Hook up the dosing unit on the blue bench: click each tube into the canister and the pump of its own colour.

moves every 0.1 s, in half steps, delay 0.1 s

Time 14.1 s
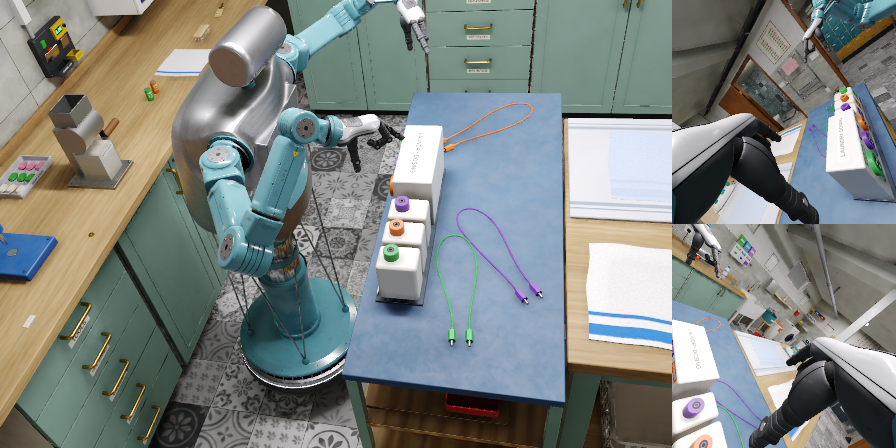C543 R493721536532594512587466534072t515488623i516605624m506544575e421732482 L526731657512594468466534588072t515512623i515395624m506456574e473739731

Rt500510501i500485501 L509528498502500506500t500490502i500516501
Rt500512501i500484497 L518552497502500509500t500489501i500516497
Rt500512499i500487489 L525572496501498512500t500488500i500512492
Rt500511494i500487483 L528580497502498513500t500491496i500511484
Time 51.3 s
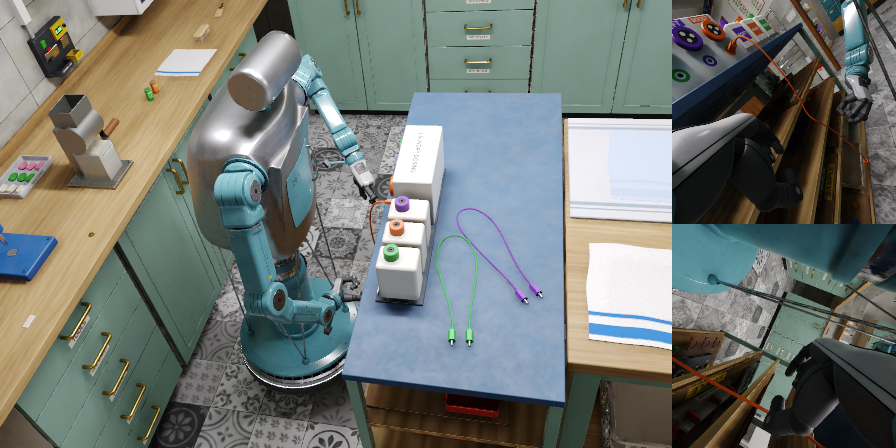C543 R465904592587539530468500595021t517522606i517572608m506543575e407822524 L477864650512596476454527585014t517474606i517432607m506456574e434786738

R500544500e498544497 L500544500e502540499
R500542500e498544494 L500542500e502538499
R500542500e499544496 L500542500e502540499
R500544500e499544498 L499544498498500501500e500540497
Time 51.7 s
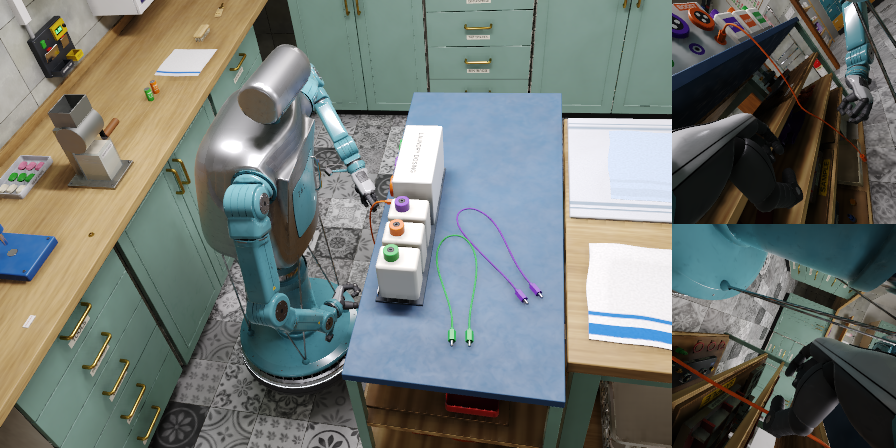C543 R465914592587539530468500595021t517522606i517572608m506543575e407832523 L477873650512596476454527585014t517474606i517432607m506456574e434794738

R500542500501500502500e499544498 L500542500e500540497
R500542500e499544498 L500544500e500540497
R498542501e500542497 L500542500e500538497
R500540500e500542497 L500540500e500536497
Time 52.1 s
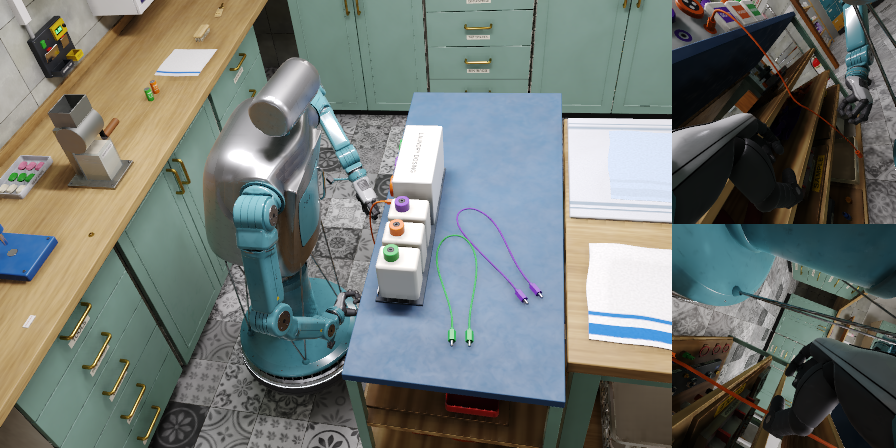C543 R464923592587540530468499595021t517522606i517572608m506543575e407841523 L477882650512596476454527585014t517474606i517432607m506456574e434802737

R500540500e499540496 L500540500e502534499
R500542500e499542498 L500542500e502538496
R500542500e500542497 L500540500e500536497
R500542500e500542497 L500542500e502536496
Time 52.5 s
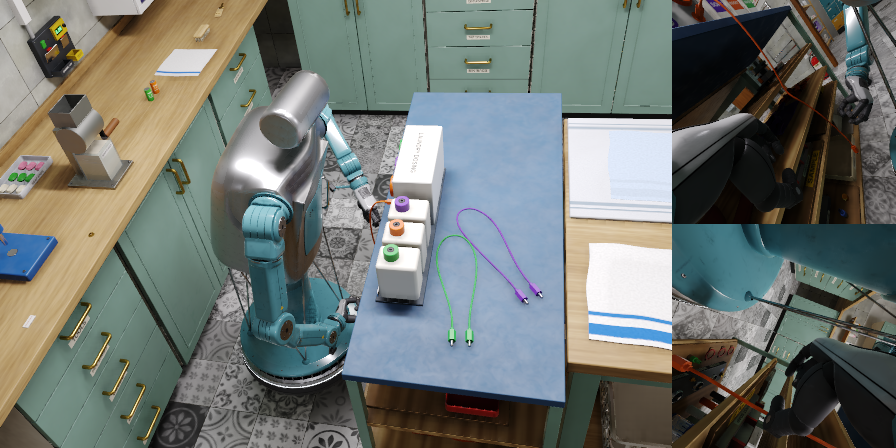C543 R464932592587540530468499595021t517522606i517572608m506543575e407850522 L477891650512596476454527585014t517474606i517432607m506456574e435810736

R500542500e500542497 L500542500e502538496
R500542500e499542498 L500542500e501536494
R500544500e500542500 L500544500e501538494
R502542499e502542499 L500542500e502536496
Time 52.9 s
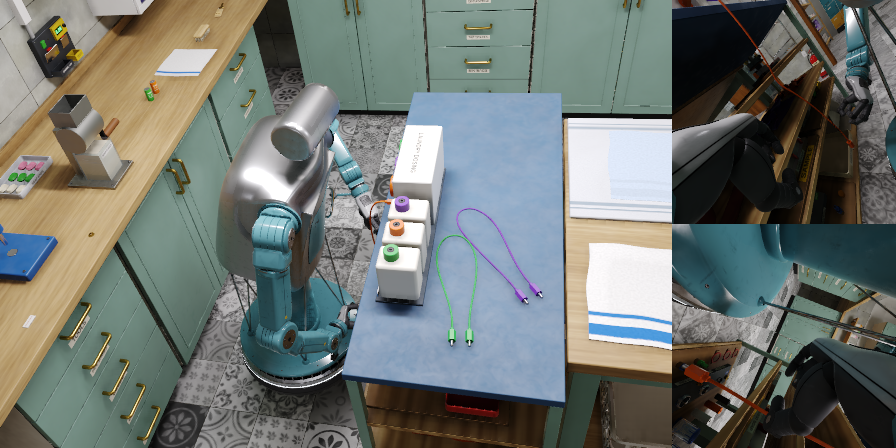C543 R464941592587540530468499595021t517522606i517572608m506543575e407860522 L477900650512596476454527585014t517474606i517432607m506456574e435818736

R500542500e500542497 L500542500e502534496
R500542500e499542498 L500542500e501536494
R500544500e498542501 L500544500e501536494
R500544500499500498500e500542503 L500542500e501536494
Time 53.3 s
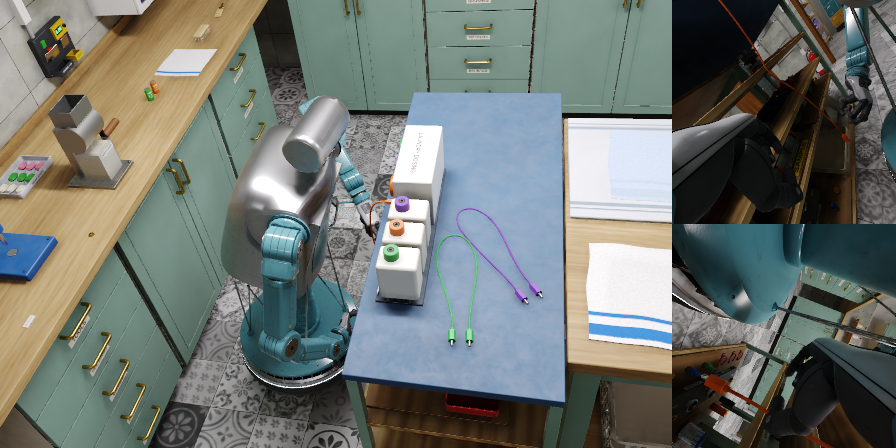C543 R464950592587540530468499595021t517522606i517572608m506543575e407869522 L477909650512596476454527585014t517474606i517432607m506456574e435825735

R502540499e499540498 L500540500e501532494
R502532499e497538492 L502532499e501528494
R502524499e495530494 L502524499500500497500e500522497
R502516499e494518499 L500516500e500514497
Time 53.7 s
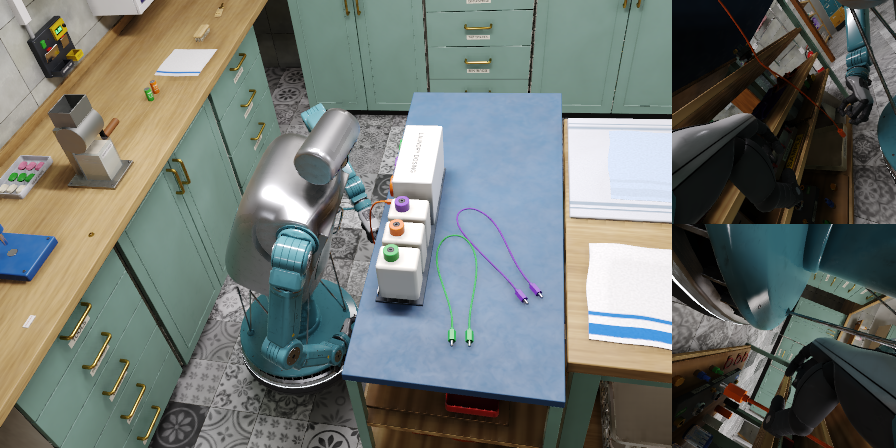C543 R465958592587539530468500595021t517522606i517572608m506543575e407877521 L477917650512596476454527585014t517474606i517432607m506456574e436832733

Le497504500
R501502502
hold
hold
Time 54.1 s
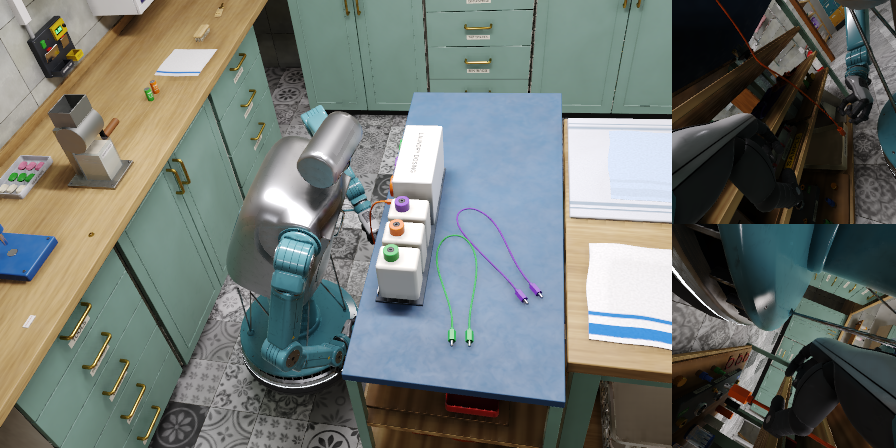C543 R465959592587539530468500595021t517522606i517572608m506543575e406880521 L477918650513596476455528585014t517474606i517432607m506456574e436834733

L500502500
hold
R503508498
R506518495502500499500
R512530493
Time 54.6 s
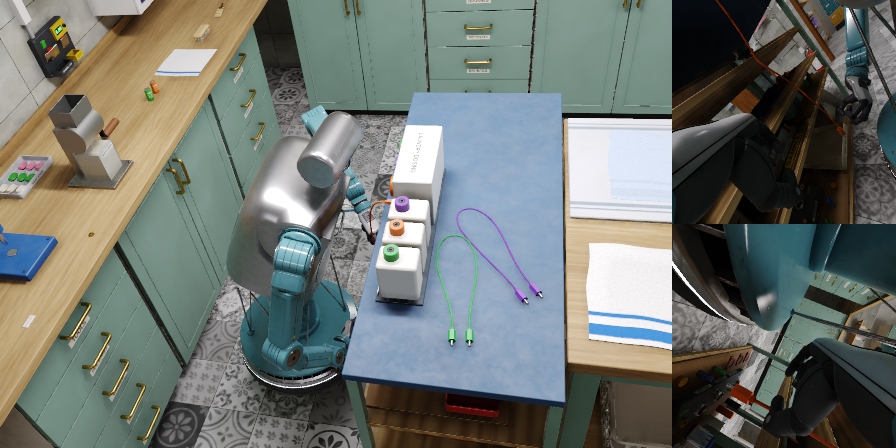C543 R466960592587539530468500595021t517522606i517572608m506543575e407880522 L477918650513596476455527585014t517474606i517432607m506456574e436834733

R518538491503500500500
R522544489503500500500
R521544492503502500500
R523530497503502500500
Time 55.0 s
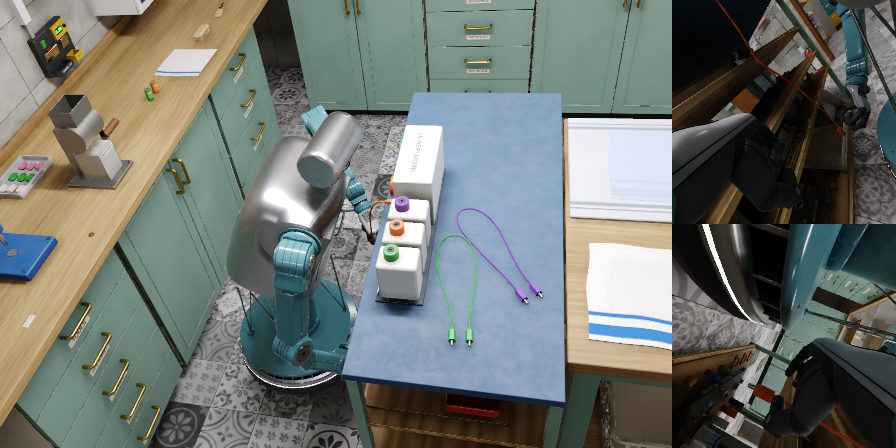C543 R469968590587538530468498595021t517522606i517572608m506543575e414883527 L477918650513596476455527585014t517474606i517432607m506456574e436834733

R526512505
R525502506
R520500507
R514500505
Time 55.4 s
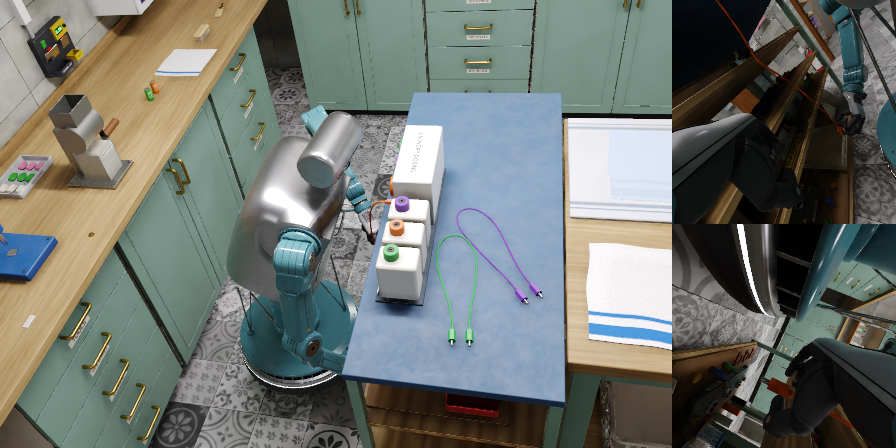C543 R475970590588538530469497595021t517522606i517572608m506543575e420885533 L477918650513596476455527585014t517474606i517432607m506456574e436834733

R511500504
hold
hold
hold
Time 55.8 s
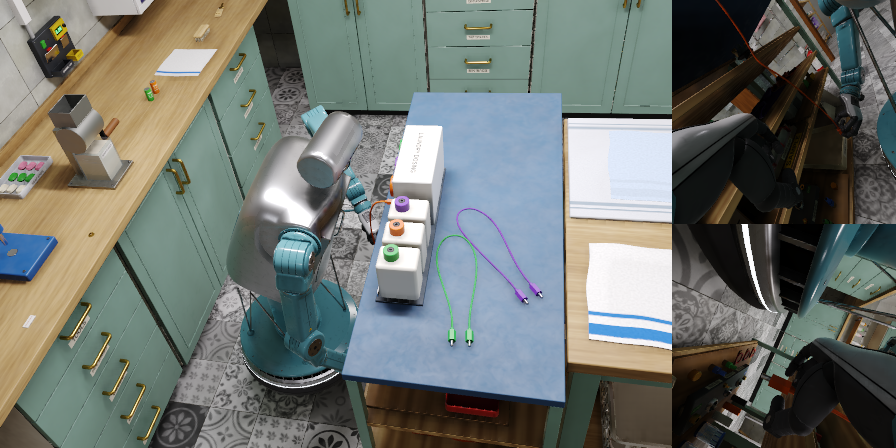C543 R477970591587538530469497595021t517522606i517572608m506543575e422886533 L477918650513596476455527585014t517474606i517432607m506456574e436834733

hold
R500500500
Rt500501500i500499500
R504500502t501505500i501495500
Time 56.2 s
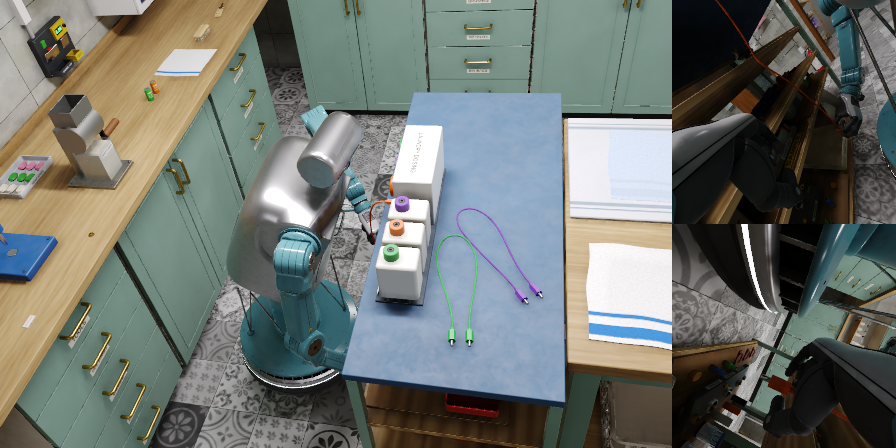C543 R477970591587538530469497595021t517522606i517572608m506543575e421886533 L477918650513596476455527585014t517474606i517432607m506456574e436834733

R508502507
R508502507i501495500
Ri500495500
R500500500t500501500i500495500
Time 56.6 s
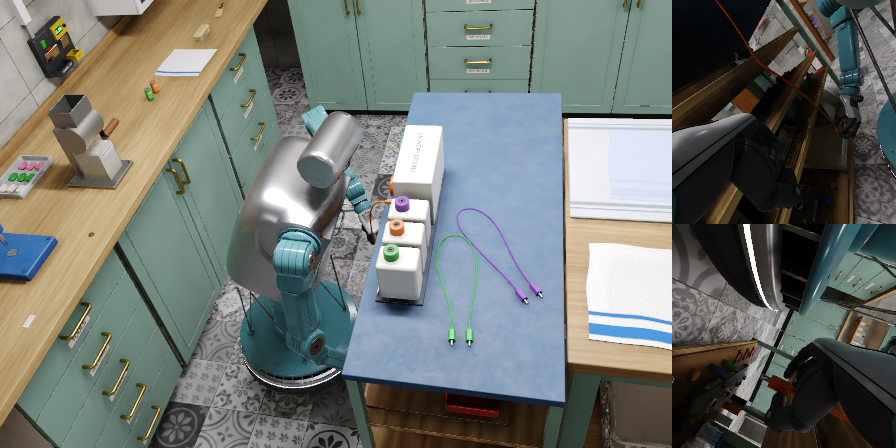C543 R478971592588538530469497595013t517527606i518567608m506543575e423886534 L477918650513596476455527585014t517474606i517432607m506456574e436834733

Rt500501500i500495500
Rt500503500i501495500
Rt500504500i501495500
Rt500504500i501495500
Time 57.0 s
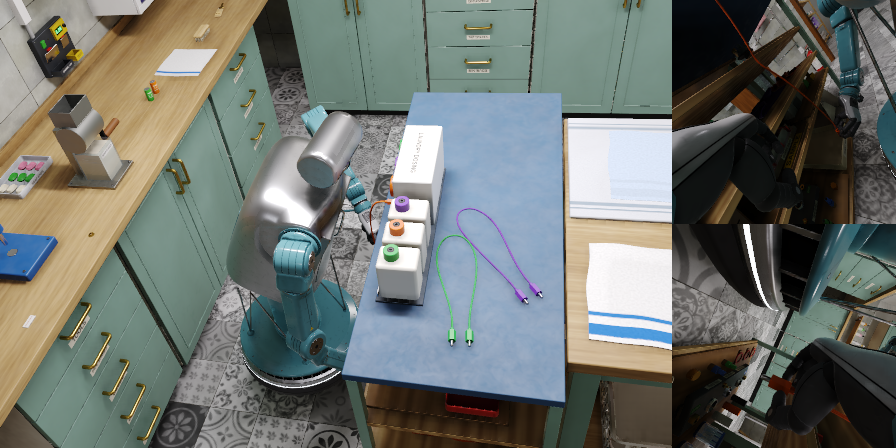C543 R478971592588538530469497595009t517529606i518561608m506543574e423886534 L477918650513596476455527585014t517474606i517432607m506456574e436834733

Rt500500499i500498499
R499496498t501510495i502490494m500500498
R497492500t502519490i503483488m500500497
R493484498t503523487i504480485m500500497
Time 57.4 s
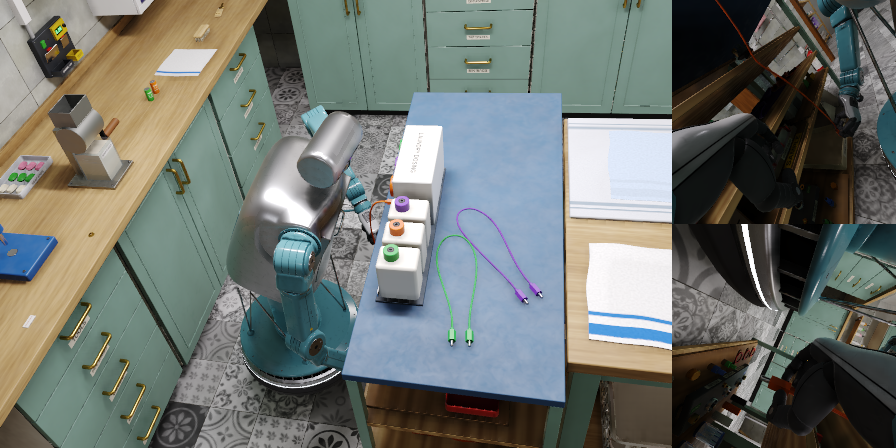C543 R478970592587538530469497595005t517531606i519558607m506543574e422886534 L477918650513596476455527585014t517474606i517432607m506456574e436834733

R490474497i503482488m500500497
R489464496t502519490i502483491m500500497
R486458495t502515492i502486493m500500497
R486462495t502512494i502488495m500500497
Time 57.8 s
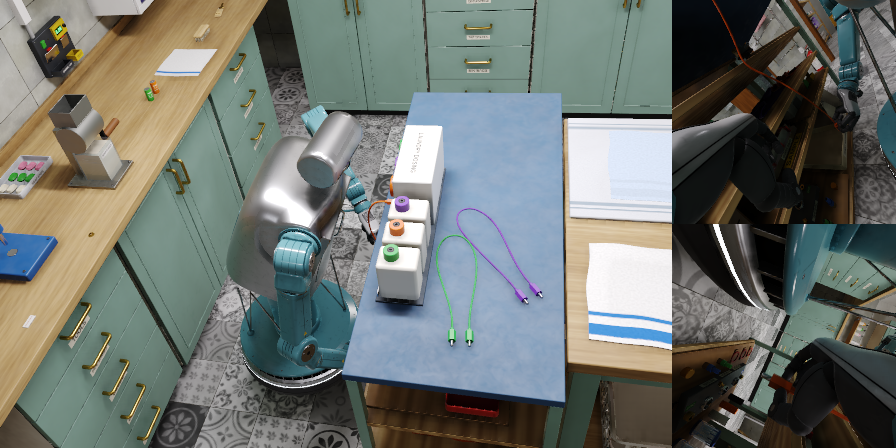C543 R476964591587538530469497595003t518533606i519558607m506544570e417884528 L477918650513596476455527585014t517474606i517432607m506456574e436834733

R489468496t502514492i502486493m500500497
R494480499t502512493i502487494m500500497
R497492500t502510494i499490495m500500497
Rm500500497
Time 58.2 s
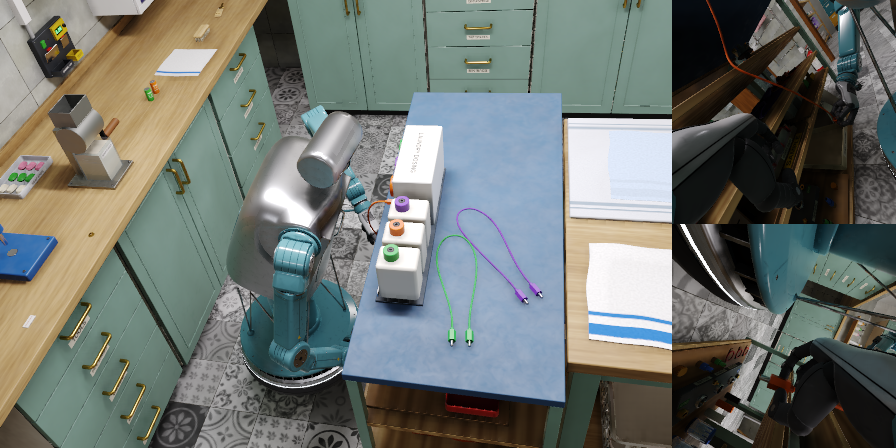C543 R474958591587538530469497595003t517533607i525557607m506544566e412881522 L477918650513596476455527585014t517474606i517432607m506456574e436834733

Ri495490495
Rm500501498
hold
hold
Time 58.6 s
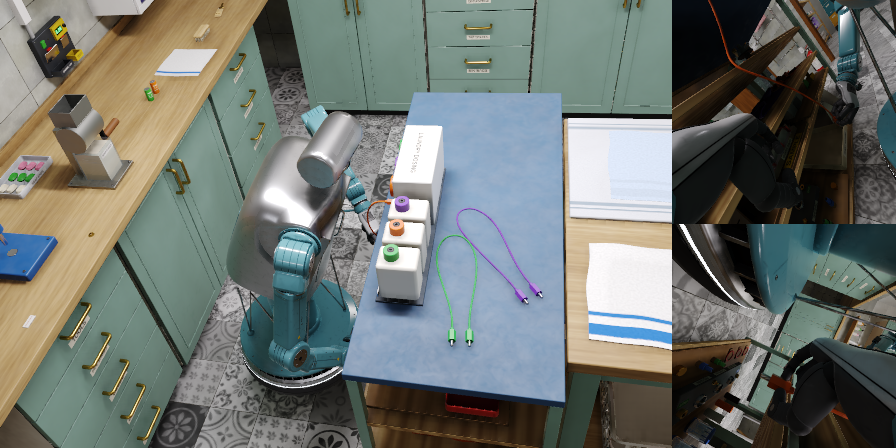C543 R473958591587538530469497595004t518532607i520558608m506544563e412881522 L477918650513596476455527585014t517474606i517432607m506456574e436834733

hold
R500496500 L500496500
R503488500e497490500 L500488500e498492501
R502480499499500498500e495482504 L500480500e497484502
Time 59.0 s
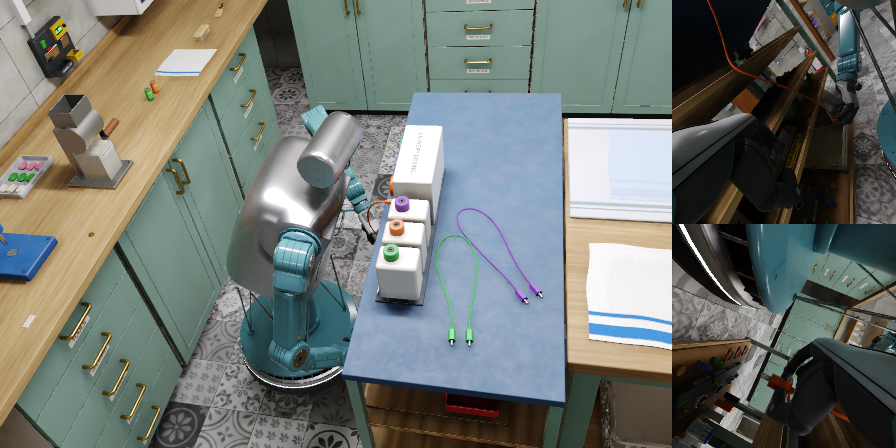C543 R474958591587538530469497595004t518532607i520558608m506545563e412881521 L477917650513596476455527585014t517474606i517432607m506456574e436834733

R502472499e495472506 L500472500e497478502
R500464500e493466508 L500466500e496472505
R501456502e490460507 L500458500499500498500e498466507
R500450500e490456503 L500450500e496460508
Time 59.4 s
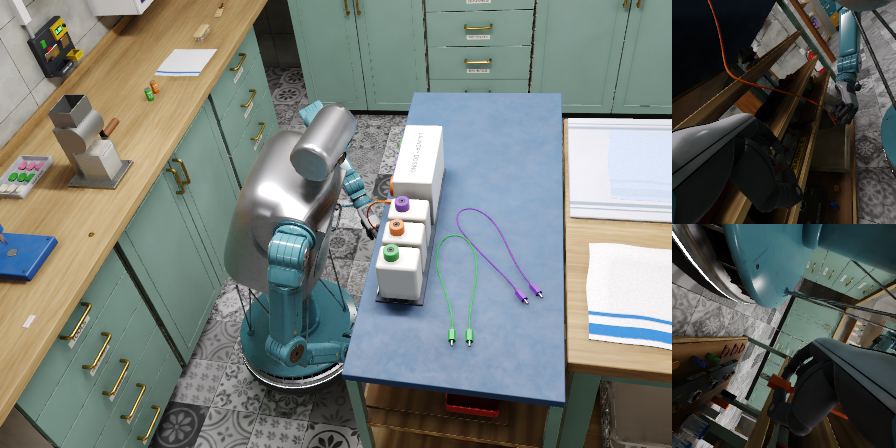C543 R474951591588537530469497595004t518532607i520558608m506545563e410875522 L477911650513596476455528585014t517474606i517432607m506456574e435829734

R502444499e488454497 L500444500e496456508
R500450500t502511493i501490495e490456500 L500448500e498460507
R500454500e492458503 L501454502e498462507
R500456500e494458505 L501458502e498464504
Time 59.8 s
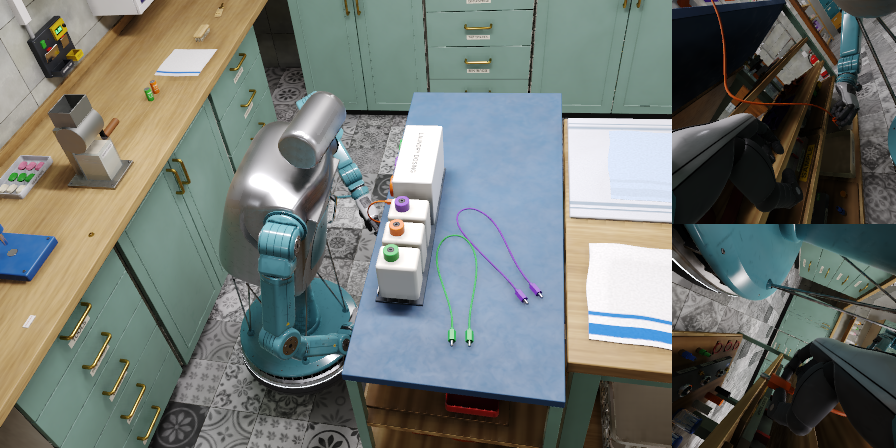C543 R474940591588537530469498595004t519532607i520558608m506545563e408866522 L477899650514596475455528585014t517474606i517432607m506456574e434821735

R500456500e495458506 L500456500e498464504
R500456500e493458508 L499456498e498464504
R500456500e494458505 L500456500e499462506
R500458500e495460506 L500458500e501464504
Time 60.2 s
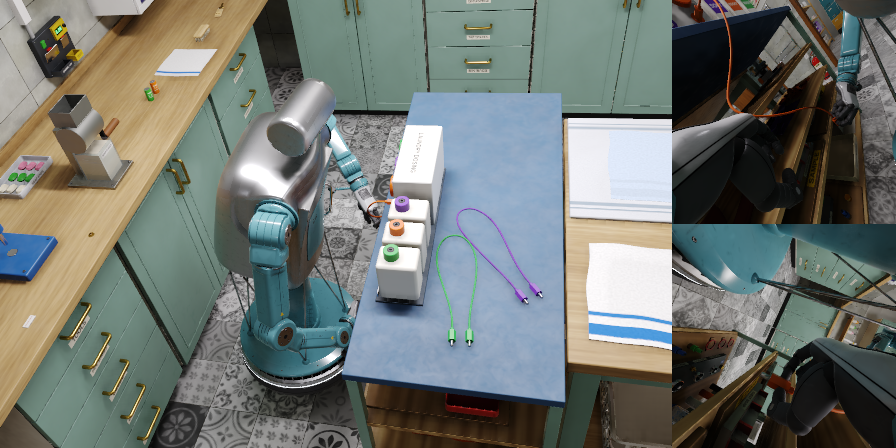C543 R474930591588537530469497595004t519532607i520558608m506545563e406857523 L477890650514596475455528585014t517474606i517432607m506456574e433813737

R500460500e496460508 L500460500e500466503
R500458500e495458506 L500458500e498464504
R500458500e496458505 L500458500e500464503
R498458501e495458504 L500456500e500462503
